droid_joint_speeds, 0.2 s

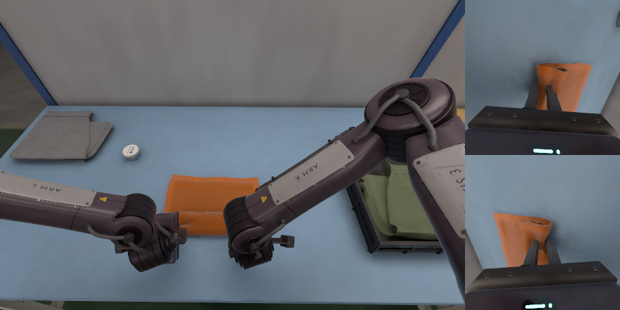R joints 93 6 -129 115 -62 -44 105, 400 -32 22, 53 3 -85, -85 -4 -53, 17. L joints 87 43 -127 127 -48 -56 73, 397 159 23, 53 2 -84, 84 4 54, 16. Torso joints 759. Base. Head 0 49. Camera 133 1 647, 66 0 -75, 0 -100 0

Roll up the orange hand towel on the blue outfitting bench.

[0.00, 0.00, 0.00, 0.01, 0.00, -0.01, 0.00, 0.87, -0.04, -0.05, 0.05, -0.01, -0.14, -0.03, 0.11, 0.88, 0.000, 0.000, 0.000, 0.00, 0.00, 0.00]
